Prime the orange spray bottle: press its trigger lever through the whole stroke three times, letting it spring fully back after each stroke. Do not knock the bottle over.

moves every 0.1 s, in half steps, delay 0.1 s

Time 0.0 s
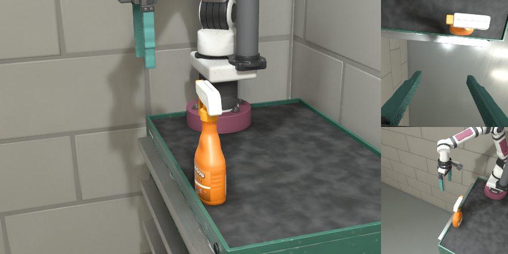C521 R476563494500600500527500404080

hold
R503504499503500495500
R508512497507500486500
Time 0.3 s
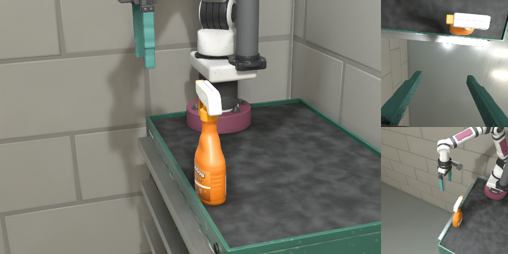C521 R476563494500600500527500404080

R513520495511500476500
R516524494513500473500
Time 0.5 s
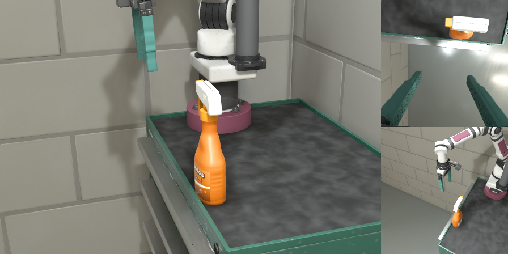C521 R477565494507600504527501404080

R517524492514500471500
R517524492513500468500
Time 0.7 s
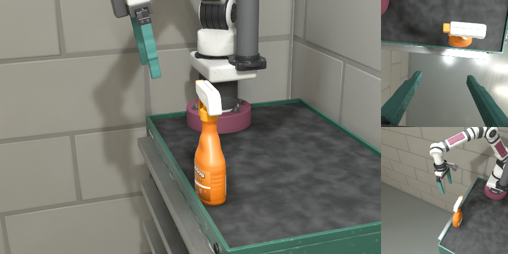C521 R479568493518598509528504404080

R519524493513500468500
R517524492513500468500
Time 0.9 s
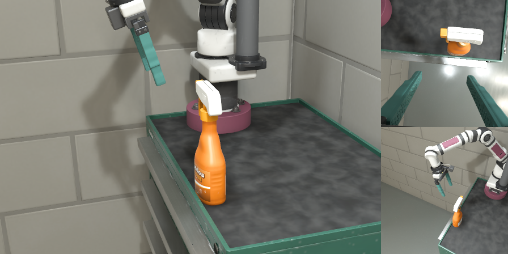C521 R481570493530595514528505404080

R517524492513500468500
R517524492510500469500
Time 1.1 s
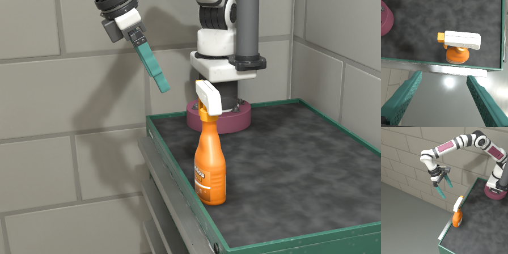C521 R483573492541589518529507404080

R518522491510502469500
R518522491511502468500
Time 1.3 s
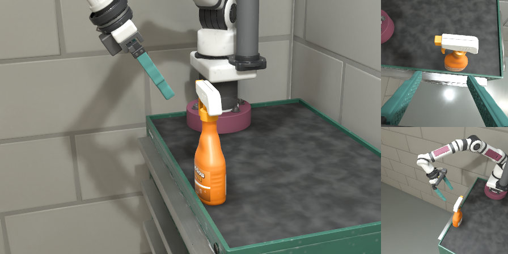C521 R485575491551583522529507405080

R518524491509504467500
R517526488508504468500
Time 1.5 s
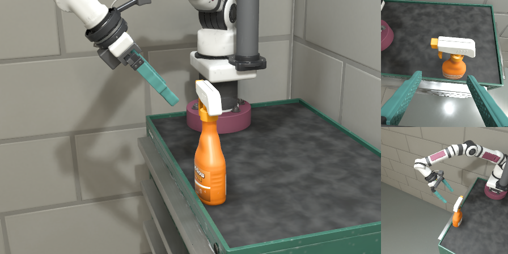C521 R487578490561575525530507405080

R517524488507504470500
R515520492506504474500
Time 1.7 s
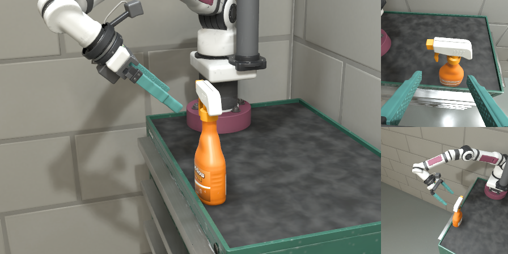C521 R488581488569567526529507405080

R510514493502504481500
hold
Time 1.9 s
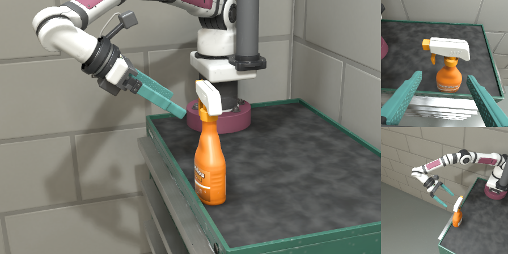C521 R490583488576560526528506404080

hold
R502502501501500498500
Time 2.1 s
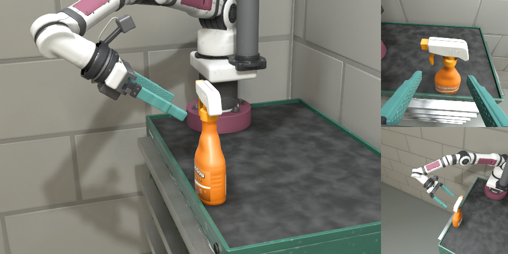C521 R490583487577558526528505404080

R515510509502500490500
R530520516504502482500
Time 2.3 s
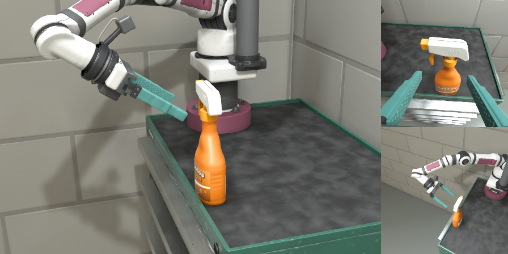C521 R491584488578557526528505404080

R536520517506502474500
R537516515507502470500
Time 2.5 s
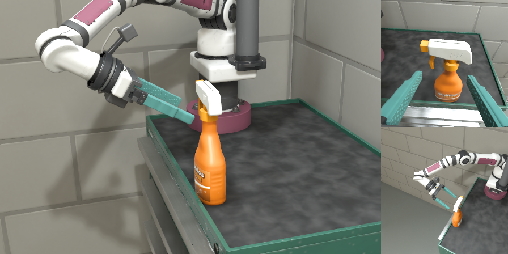C521 R495586490583550526527505404080

R543516516506500474500
R551518517504500482500
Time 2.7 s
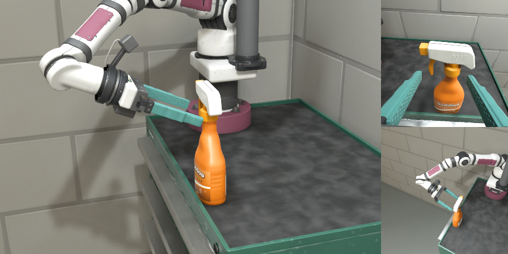C521 R499588491588540527527504404080

R546516515
R533512509
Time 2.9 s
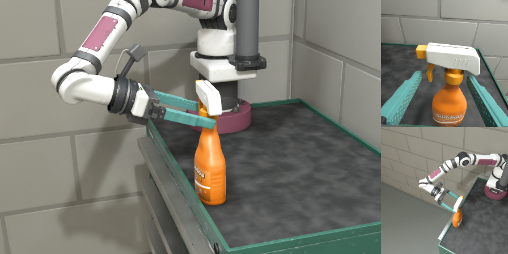C521 R505590493590534527528504404080

R518506504
hold
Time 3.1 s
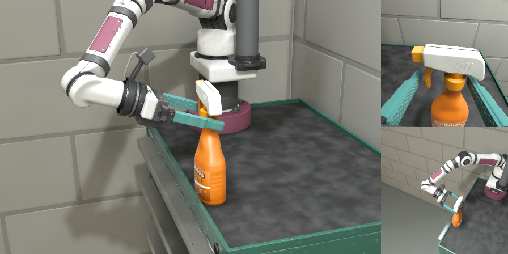C521 R508591494590534527528504404080

hold
hold
R501500494500500500460
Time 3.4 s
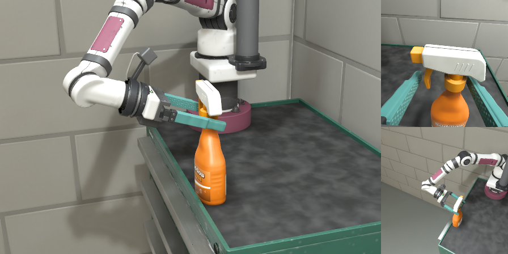C521 R508591494590534527528504404080

R503500488500500500460
R503500493500500500460
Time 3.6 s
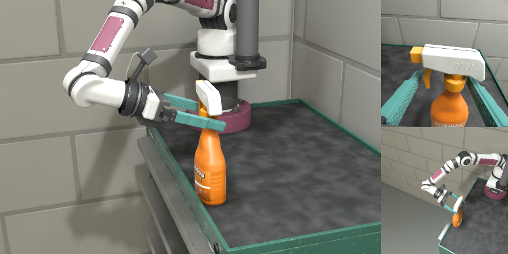C521 R508591494590535527528504404080

R501500498500500500460
R500500500500500500470
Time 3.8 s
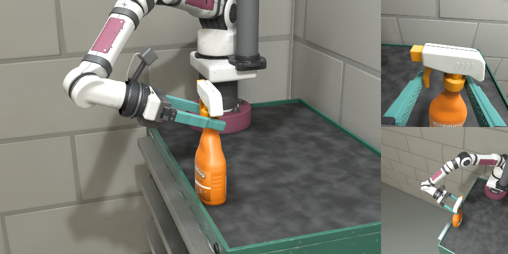C521 R508591493590535527528504404062

hold
hold
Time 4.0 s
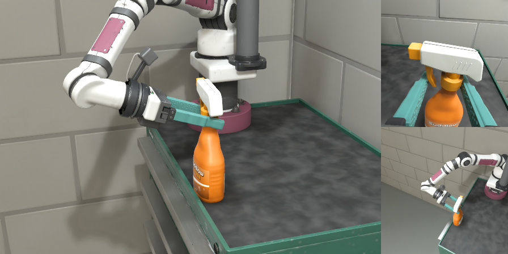C521 R508591493590535527528504404052

hold
R497500505500500500528
R497500512
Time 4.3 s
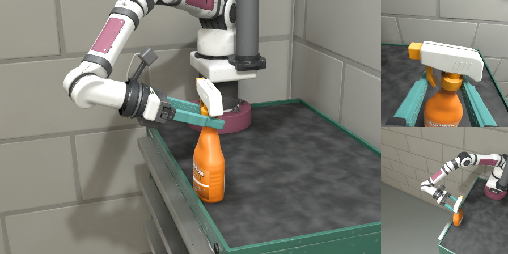C521 R508591493590535527528503404051

R498498510
hold
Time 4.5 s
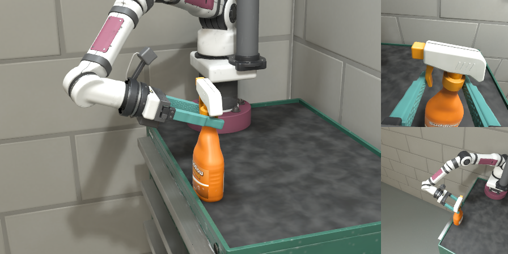C521 R508591494590534527528503404067

hold
hold
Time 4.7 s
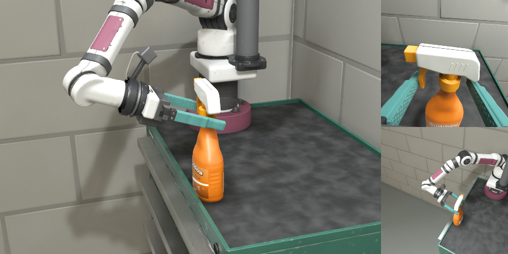C521 R508591494590535527528503404080

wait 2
R501500494502500501460
R503500488500500500460
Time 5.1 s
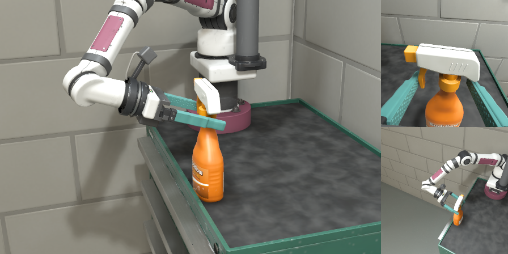C521 R508591494590535527528504404080

R504500491500500500460
R502502496500500500462
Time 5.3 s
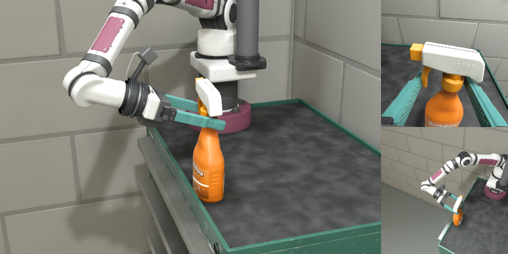C521 R508591493590535527528504404063

hold
hold
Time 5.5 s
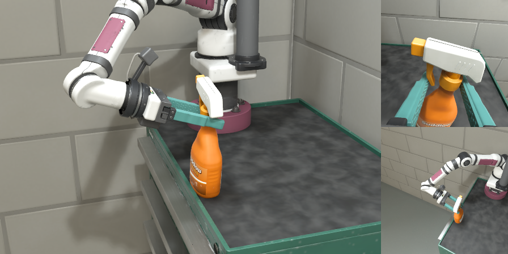C521 R508591493590535528528504404049

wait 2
R497500505500500500531
R497498512
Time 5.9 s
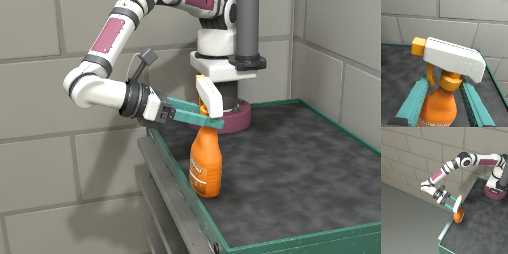C521 R508591493590535527528503404049

R498498510
hold
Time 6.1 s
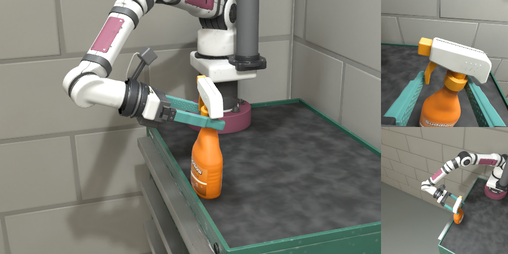C521 R508591494590535527528503404073

hold
hold
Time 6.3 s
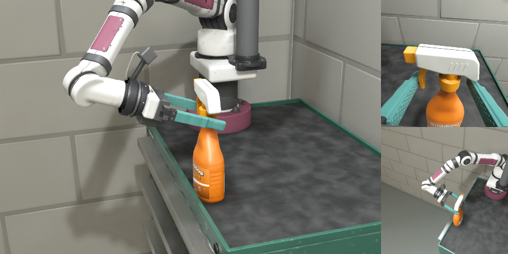C521 R508591494590535527528503404080

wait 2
R502500492502500501460
R503500488502500501460
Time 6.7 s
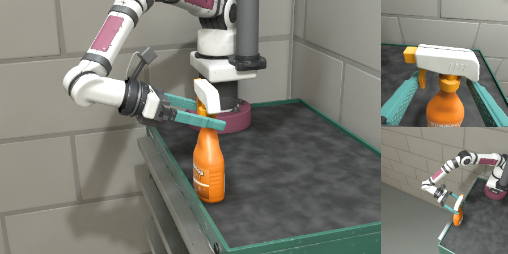C521 R508591494590535527528503404080

R503502493500500500460
R502502496500500500469
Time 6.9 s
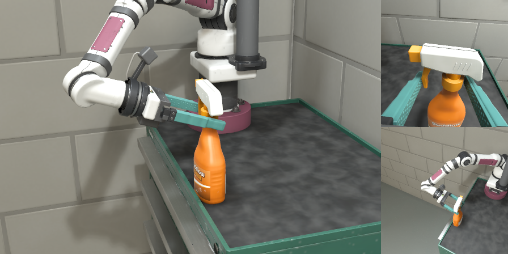C521 R508591493590535528528504404063

hold
hold
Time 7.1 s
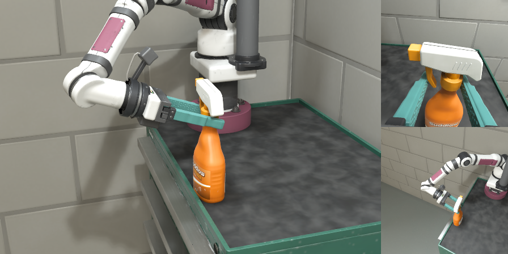C521 R508591492590535528528504404052

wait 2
R498500508500500500528
R496500514
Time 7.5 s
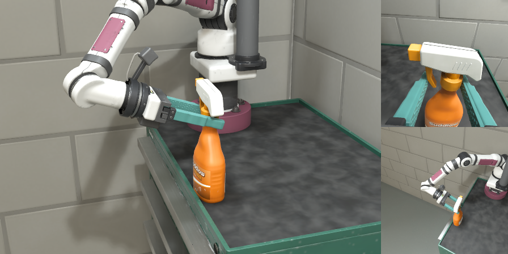C521 R508591492590535528528504404052

hold
hold
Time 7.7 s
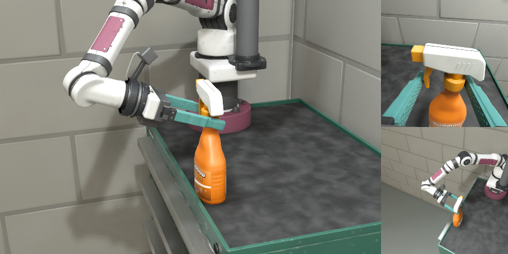C521 R508591494590535527528504404076

R500500500
hold
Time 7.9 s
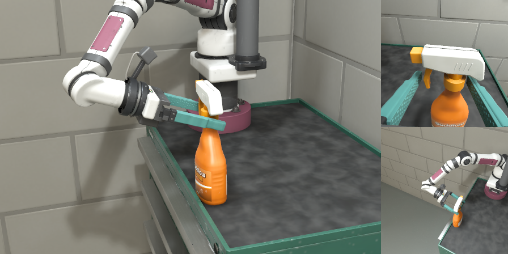C521 R508591494590535527528504404080

hold
hold
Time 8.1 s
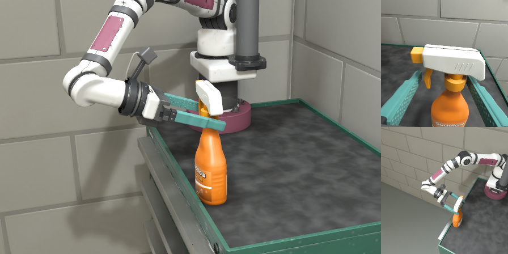C521 R508591494590535528528504404080

hold
R482494496
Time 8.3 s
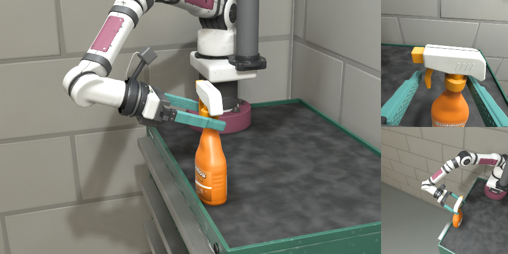C521 R508591494590535528528504404080

R465486490
R456484486499500506500
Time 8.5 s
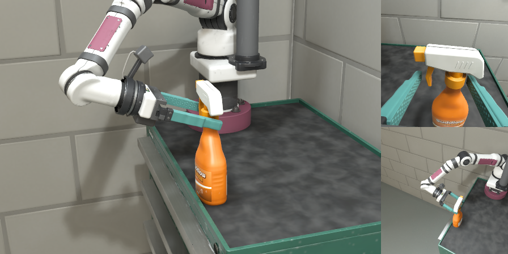C521 R505590493590535528528504404080

R454482485498500514500
R459474488496500522500
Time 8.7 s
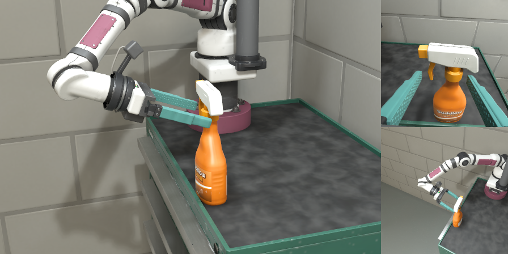C521 R500588492588538528528504404080

R465464490494498528500
R467454491493498530500
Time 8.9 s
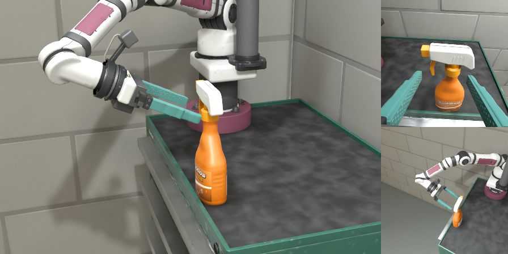C521 R496585491584547527528505404080

R468446492495498531500
R474446494496498527500
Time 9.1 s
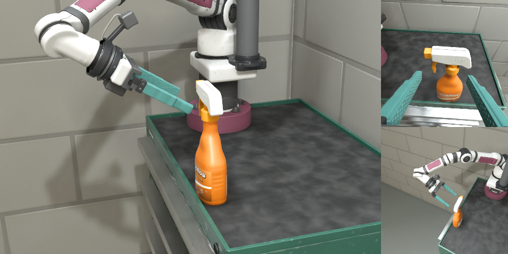C521 R492579490578557526528506404080

R478454494497498521500
R489474495498500510500
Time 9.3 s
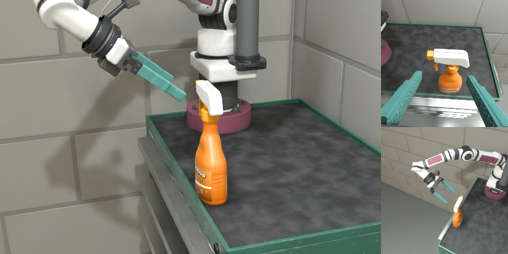C521 R489573489572565526528507404080

R498492499498500504500
hold
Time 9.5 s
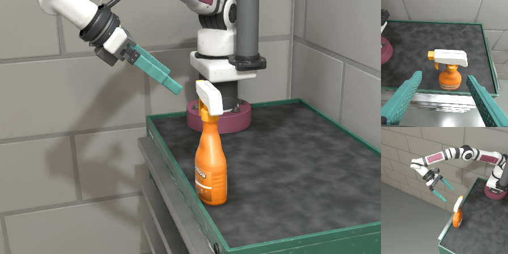C521 R488571488570567525527507404080

hold
R500502500
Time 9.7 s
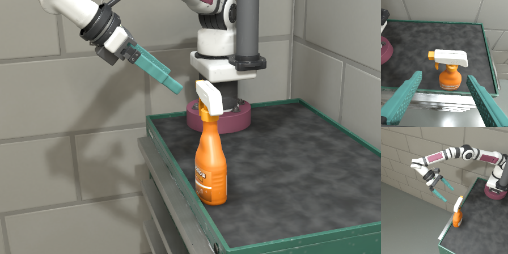C521 R489571489570567525527507404080

hold
hold
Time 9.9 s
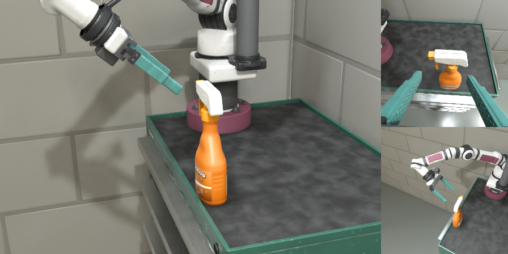C521 R489571489570567525528507404080

hold
hold
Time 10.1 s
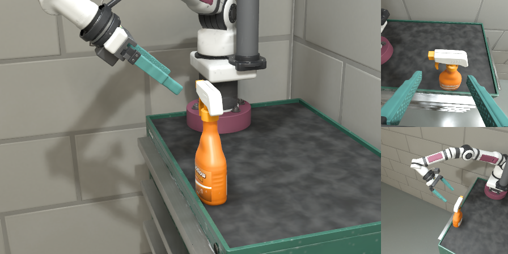C521 R489571489570567525528507404080

hold
hold
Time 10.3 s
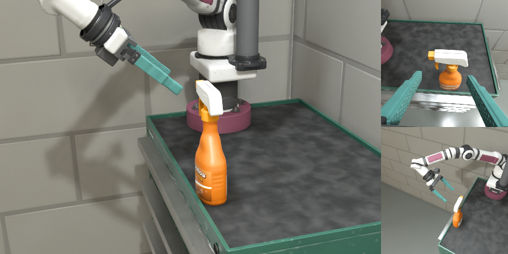C521 R489571489570567525528507404080

hold
hold
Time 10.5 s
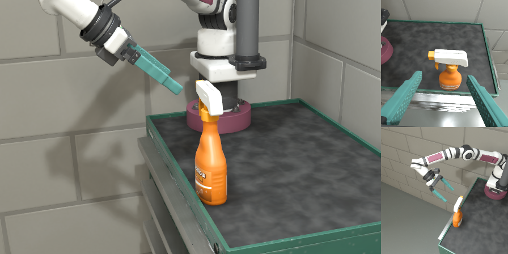C521 R489571489570567525528507404080

done
